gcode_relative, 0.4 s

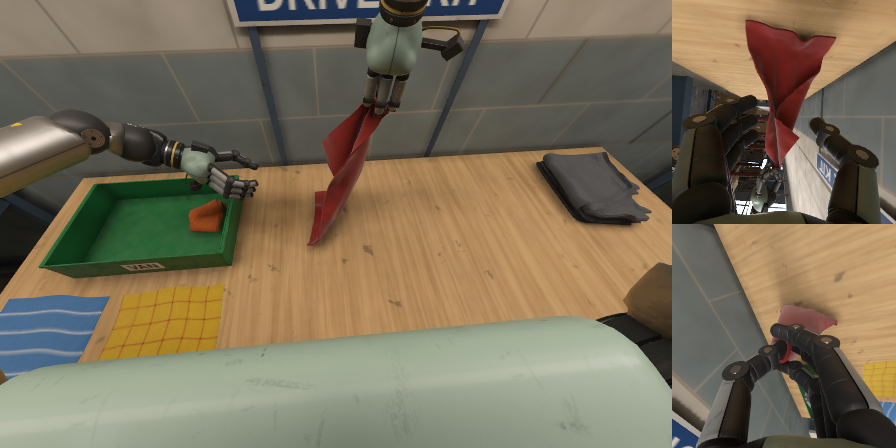R 548 -126 413, 26 -2 -96, -94 24 -26, 0, tips 0 -4 144, 23 -5 143, 0 11 149, -23 -7 142. L 558 179 231, 1 -86 -51, 100 2 0, 61, tips 0 40 145, 23 -38 147, 0 -39 147, -23 -38 147. Base. Head -5 57. Camera 125 -4 650, 54 -5 -84, -9 -100 0

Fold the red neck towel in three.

T1 G91 G1 X-8.0 Y-17.8 Z52.9 A-3.2 B-3.5 C11.5 S0.0
T2 G91 G1 X0.0 Y0.0 Z0.0 A0.0 B0.0 C0.0 S60.1
